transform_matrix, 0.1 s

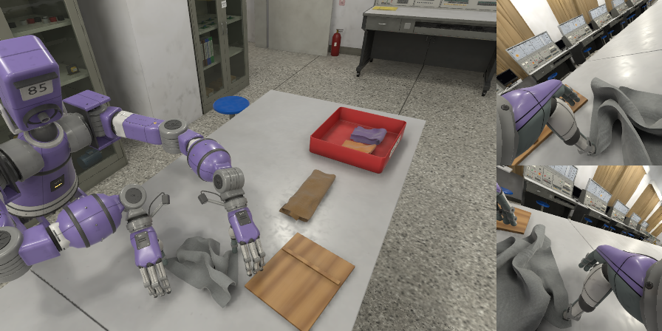R 623 -76 822, 23 1 -97, 72 -68 16, 89, tips 16 -5 124, 21 99 125, 4 99 125, -12 99 122. L 778 67 825, 12 -21 -97, -84 50 -21, 88, tips 16 4 124, 21 -99 125, 4 -98 125, -13 -99 122. Base. Camera 1104 -385 1543, -44 68 -59, 85 52 -4
right matrix: 0.657 0.719 0.226 0.623 0.737 -0.676 0.011 -0.076 0.161 0.159 -0.974 0.822; gripper: 0.089; thumb: 0.016 -0.005 0.124; index: 0.021 0.099 0.125; middle: 0.004 0.099 0.125; ring: -0.012 0.099 0.122
left matrix: -0.524 -0.843 0.120 0.778 -0.843 0.495 -0.208 0.067 0.116 -0.210 -0.971 0.825; gripper: 0.088; thumb: 0.016 0.004 0.124; index: 0.021 -0.099 0.125; middle: 0.004 -0.098 0.125; ring: -0.013 -0.099 0.122
base: 0.000 0.000 0.000

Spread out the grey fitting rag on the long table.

right matrix: 0.633 0.745 0.212 0.608 0.761 -0.649 0.009 -0.085 0.145 0.155 -0.977 0.821; thumb: 0.014 -0.005 0.124
left matrix: -0.525 -0.842 0.122 0.774 -0.845 0.498 -0.196 0.075 0.105 -0.206 -0.973 0.822; gripper: 0.090; thumb: 0.014 0.007 0.124
